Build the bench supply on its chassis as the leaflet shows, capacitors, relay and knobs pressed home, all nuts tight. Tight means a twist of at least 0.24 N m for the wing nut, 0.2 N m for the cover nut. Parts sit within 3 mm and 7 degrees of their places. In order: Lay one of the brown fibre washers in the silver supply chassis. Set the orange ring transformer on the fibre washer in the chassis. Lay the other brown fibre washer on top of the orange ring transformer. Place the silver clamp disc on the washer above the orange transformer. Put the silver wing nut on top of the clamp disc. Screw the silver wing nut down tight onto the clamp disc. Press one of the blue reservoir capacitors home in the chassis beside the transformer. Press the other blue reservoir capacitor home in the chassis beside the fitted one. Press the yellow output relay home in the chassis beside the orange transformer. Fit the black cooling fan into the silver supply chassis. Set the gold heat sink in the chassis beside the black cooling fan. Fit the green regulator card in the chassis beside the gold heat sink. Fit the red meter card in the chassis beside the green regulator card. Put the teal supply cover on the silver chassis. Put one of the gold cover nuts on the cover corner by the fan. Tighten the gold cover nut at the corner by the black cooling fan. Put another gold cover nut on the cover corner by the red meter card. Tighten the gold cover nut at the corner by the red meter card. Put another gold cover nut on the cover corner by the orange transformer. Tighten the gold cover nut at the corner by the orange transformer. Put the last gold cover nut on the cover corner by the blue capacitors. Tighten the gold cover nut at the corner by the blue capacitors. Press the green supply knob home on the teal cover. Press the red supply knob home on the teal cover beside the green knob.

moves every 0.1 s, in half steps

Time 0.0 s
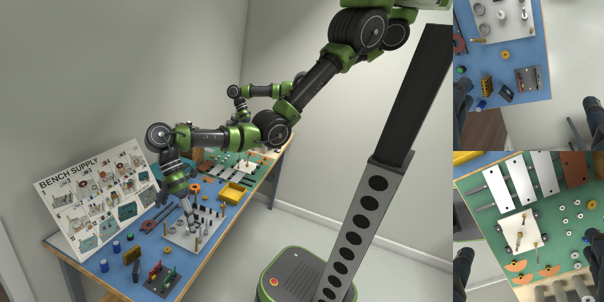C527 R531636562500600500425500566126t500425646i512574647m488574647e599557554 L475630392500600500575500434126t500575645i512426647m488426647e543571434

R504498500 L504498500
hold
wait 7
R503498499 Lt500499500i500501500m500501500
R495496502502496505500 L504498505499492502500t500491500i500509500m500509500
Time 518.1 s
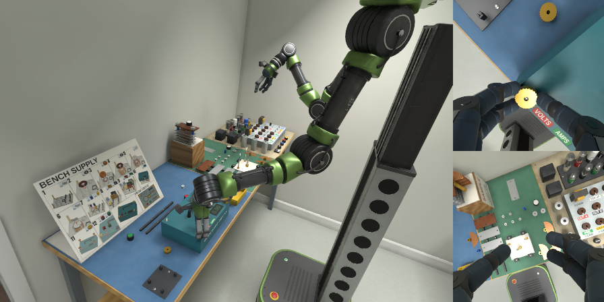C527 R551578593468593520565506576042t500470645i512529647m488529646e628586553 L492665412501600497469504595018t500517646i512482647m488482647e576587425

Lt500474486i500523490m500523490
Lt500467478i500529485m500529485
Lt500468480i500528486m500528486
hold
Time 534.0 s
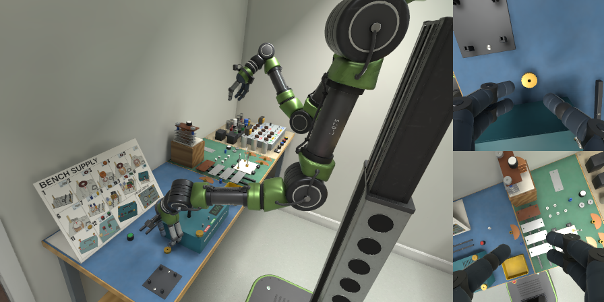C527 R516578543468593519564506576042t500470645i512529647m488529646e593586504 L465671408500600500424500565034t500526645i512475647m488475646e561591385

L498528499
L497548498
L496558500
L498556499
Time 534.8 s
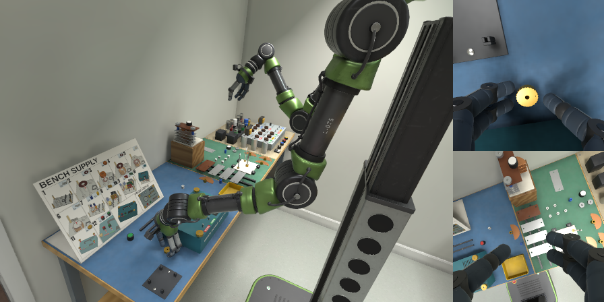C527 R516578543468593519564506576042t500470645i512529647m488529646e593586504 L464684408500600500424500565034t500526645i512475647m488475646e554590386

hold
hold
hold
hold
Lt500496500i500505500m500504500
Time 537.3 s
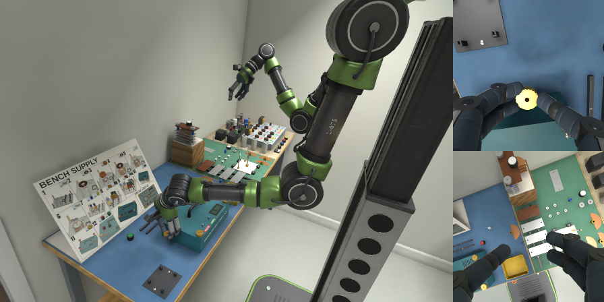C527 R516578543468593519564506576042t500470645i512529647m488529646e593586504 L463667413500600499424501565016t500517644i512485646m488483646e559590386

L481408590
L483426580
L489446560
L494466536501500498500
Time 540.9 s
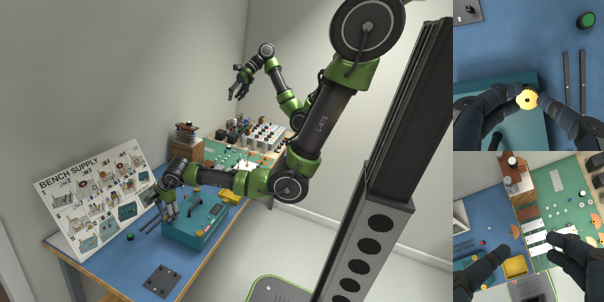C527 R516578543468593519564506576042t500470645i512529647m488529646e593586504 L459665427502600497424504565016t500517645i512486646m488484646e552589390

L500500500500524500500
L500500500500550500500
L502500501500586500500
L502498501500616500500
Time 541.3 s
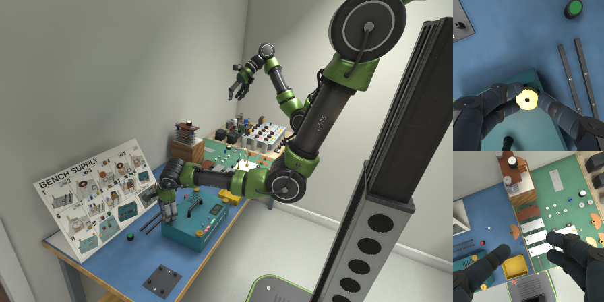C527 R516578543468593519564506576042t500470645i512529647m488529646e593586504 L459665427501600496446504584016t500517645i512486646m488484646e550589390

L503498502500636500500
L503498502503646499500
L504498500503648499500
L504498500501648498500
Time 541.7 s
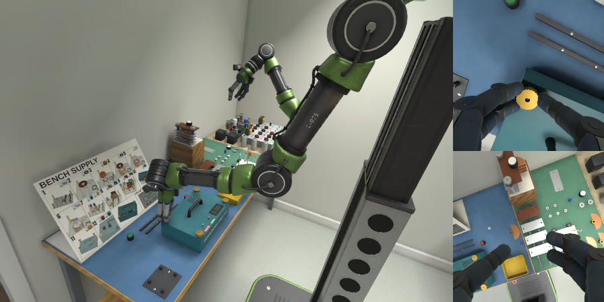C527 R516578543468593519564506576042t500470645i512529647m488529646e593586504 L460665427497600496521505598016t500517645i512486646m488484646e540587391

L505498498501648498500
L505498498499648497500
L505500496499648497500
L505500496499648497500
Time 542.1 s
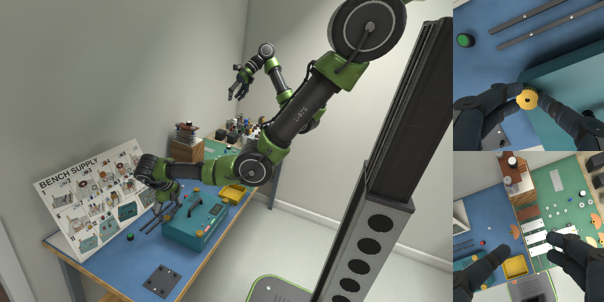C527 R516578543468593519564506576042t500470645i512529647m488529646e593586504 L460665427495600499586505551016t500518645i512486646m488484646e528582395

L506498494499648497500
L504498493498650496500t500491497m500505499
L504498493497648498500
L501498494497648498500
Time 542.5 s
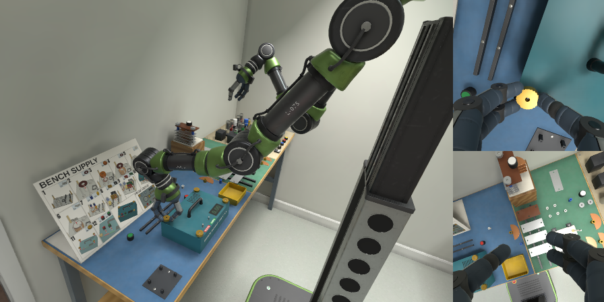C527 R516578543468593519564506576042t500470645i512529647m488529646e593586504 L460665426496600502596505472016t500518645i512486647m488484646e521578401

L501500494498648499500
L499500493498648499500
L499500493498648499500
L498500495497648501500
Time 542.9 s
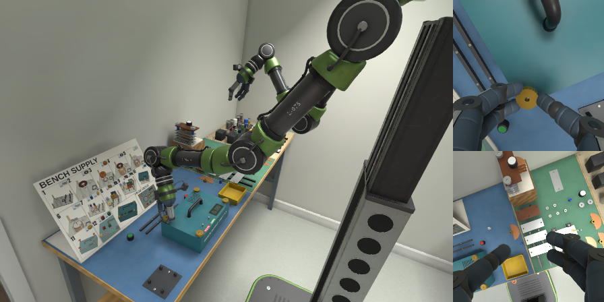C527 R516578543468593519564506576042t500470645i512529647m488529646e593586504 L460665426499600505545505411016t500517645i512485647m488484646e525579404

L498500495497648501500
L496500495497648501500
L497500498497648501500
L497500498499648502500
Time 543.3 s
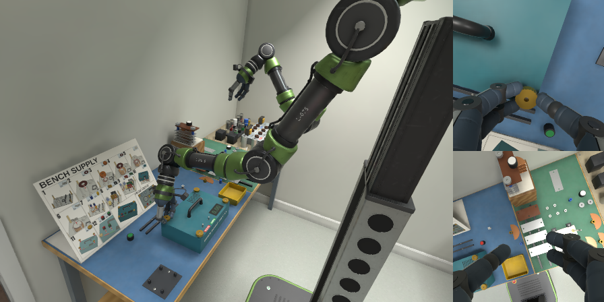C527 R516578543468593519564506576042t500470645i512529647m488529646e593586504 L459665426503600503466504406015t500517645i512485647m488483646e535584401

L497500498499648502500i500511496m500507498
L497500501501648503500
L497500501501648503500
L499500502501644503500
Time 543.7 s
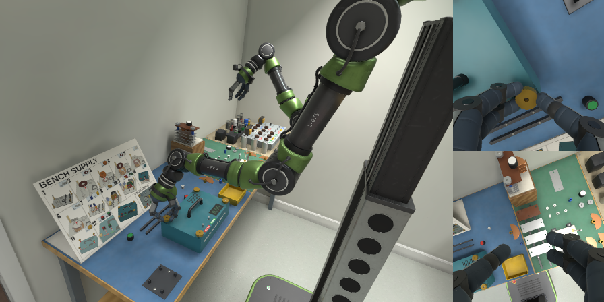C527 R516578543468593519564506576042t500470645i512529647m488529646e593586504 L459665426505600500408505461015t500517645i512485647m488483646e546588395

L500500500502624504500
L500500500502598504500
L500500500502562504500
hold
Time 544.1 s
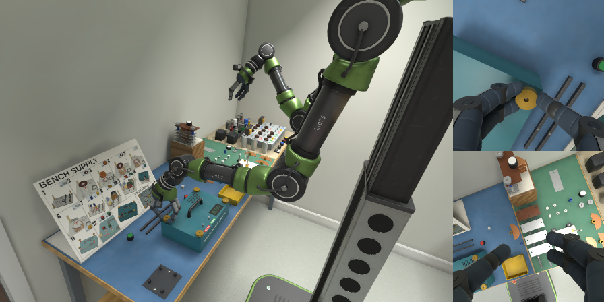C527 R516578543468593519564506576042t500470645i512529647m488529646e593586504 L459665426503600497401504512015t500517645i512485647m488483646e552589391

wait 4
Lt500496499i500505498m500504499
Lt500501500i500501500m500501500
Lt500502500i500499500m500499500
L501502498t500503500i500497500m500497500
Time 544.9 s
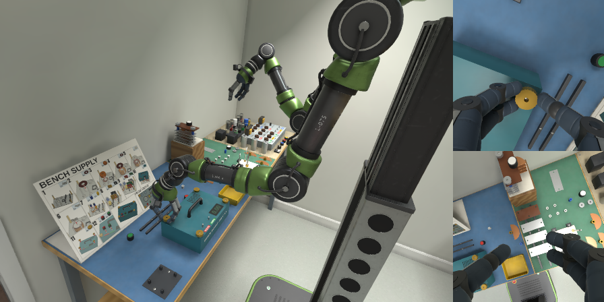C527 R516578543468593519564506576042t500470645i512529647m488529646e593586504 L459665426503600497401503515019t500518645i512484647m488482647e552589391

Lt500503500i500496500m500496500
hold
Lm500498500
Li500498500
L503492499502500501500t500501500i500498500
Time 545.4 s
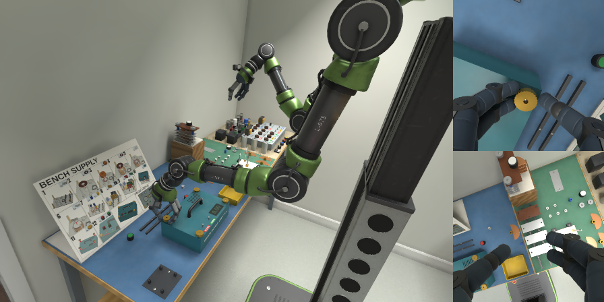C527 R516578543468593519564506576042t500470645i512529647m488529646e593586504 L459665426503600498401503515025t500521645i512480647m488478647e552589391

L503484499503500506500
L503478499503488506500t500502501
L503476499502466505500
L503478499501434503500
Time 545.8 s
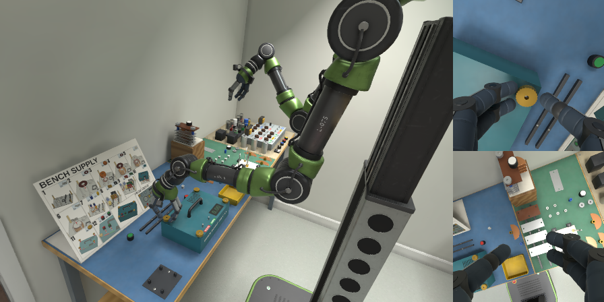C527 R516578543468593519564506576042t500470645i512529647m488529646e593586504 L459663426500600500400500509027t500523646i512479647m488478647e554590390

L502486497500400500500
L501492498500376500500
L499496497499360502500
L500496500498354503500
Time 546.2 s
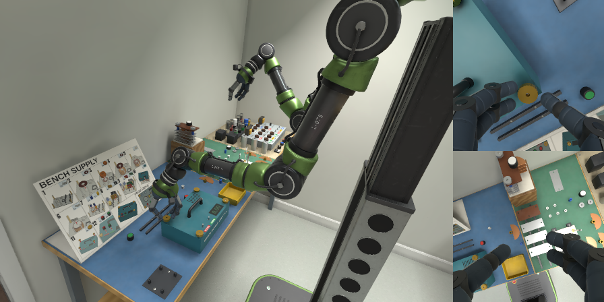C527 R516578543468593519564506576042t500470645i512529647m488529646e593586504 L460661426501600500413501451028t500523646i512479647m488478647e549589394

L501496498498350503500
L501496498499350502500
L502496497500348500500
L503498499500350500500
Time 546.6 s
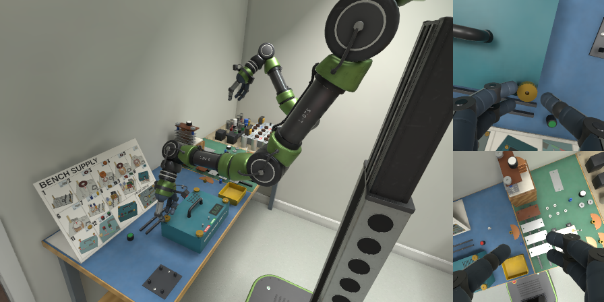C527 R516578543468593519564506576042t500470645i512529647m488529646e593586504 L459661426499600501478501403028t500523646i512479647m488478647e537584401

L504500498500350500500
L498506499501352498500
L493514501503352499500
L489518503503350499500
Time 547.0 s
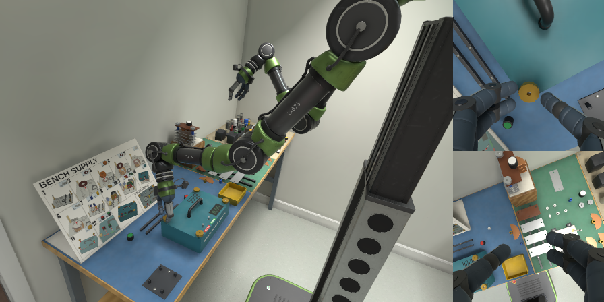C527 R516578543468593519564506576042t500470645i512529647m488529646e593586504 L459662427498600501557502418028t500523646i512479647m488478647e524578405

L494514503500348500500
L502500501501346498500
L509486500501348498500t500498499
L513478498502348497500t500497499
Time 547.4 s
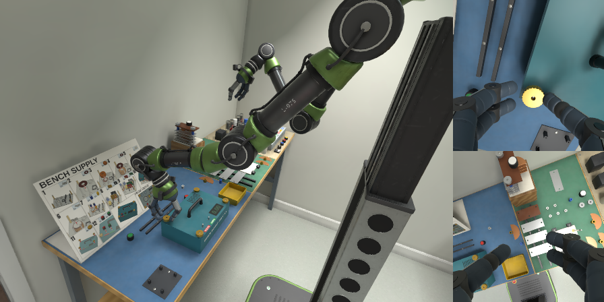C527 R516578543468593519564506576042t500470645i512529647m488529646e593586503 L458664427498600500599502488030t500526646i512479647m488478647e518575402

L511478497502350497500t500496499
L511486497502352497500
L507492499504352498500t500499500
L504496500503350499500t500501500
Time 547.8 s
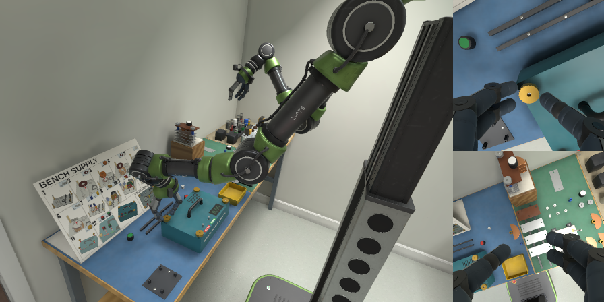C527 R516578543468593519564506576042t500470645i512529647m488529646e593586504 L459661427499600499576501564027t500522645i512479647m488478647e527581395

L503496499503350499500
L503496499502350501500
L501498498502350501500
L501498498502350501500
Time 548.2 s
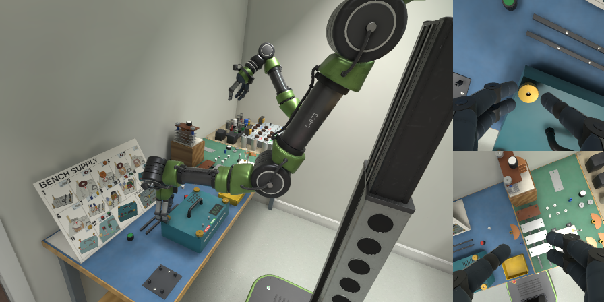C527 R516578543468593519564506576042t500470645i512529647m488529646e593586504 L459661427500600499514501599028t500523645i512479647m488478647e541587390

L501498498501352503500
L500498500502364504500
L500498500502384504500
L499502502502414504500
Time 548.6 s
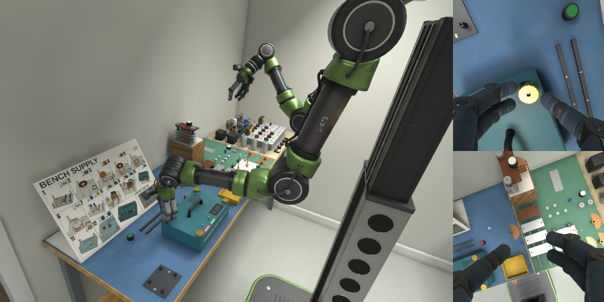C527 R516578543468593519564506576042t500470645i512529647m488529646e593586504 L459661426501600499433501574028t500523645i512479647m488478647e552590389

L502512501501448503500
L502520501
L503522499
L501518498
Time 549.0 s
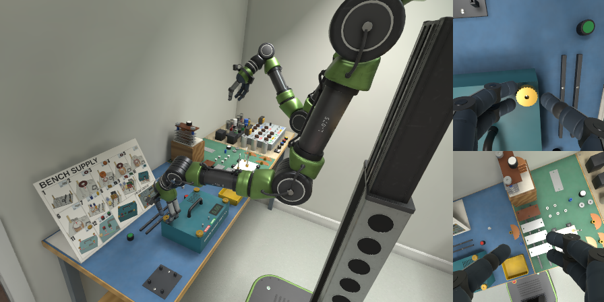C527 R516578543468593519564506576042t500470645i512529647m488529646e593586504 L459663426500600500418500557028t500523645i512479647m488478647e554590389

hold
hold
hold
hold
Lt500495500i500506500m500505500
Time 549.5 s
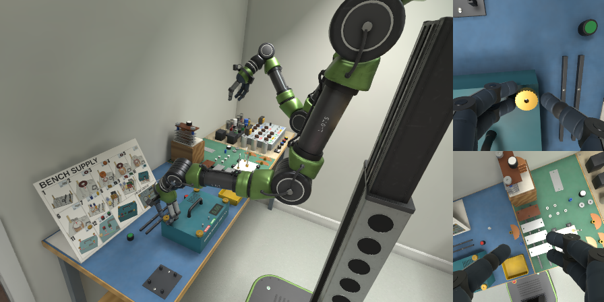C527 R516578543468593519564506576042t500470645i512529647m488529646e593586504 L459665426500600500418500557028t500523645i512479647m488478647e553590389

hold
Lt500495500i500506500m500505500
Lt500495500i500506500m500501500
Lt500495500i500506500
Lt500498499i500503499m500503499
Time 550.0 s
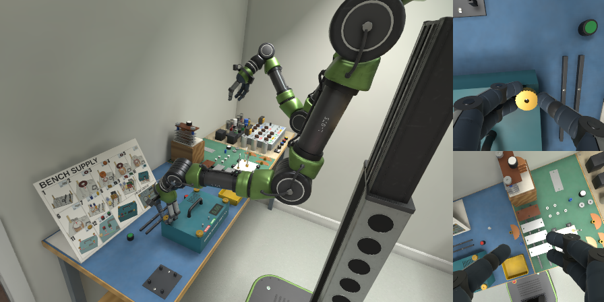C527 R516578543468593519564506576042t500470645i512529647m488529646e593586504 L459665426500600500418500557018t500517646i512485648m488481647e553590389

Lt500495497i500505497m500507498
Lt500493496i500507496m500508497
Lt500493497
Lt500493498
Li500506498m500507498
Lt500492498
L502498501500508500500i500507498
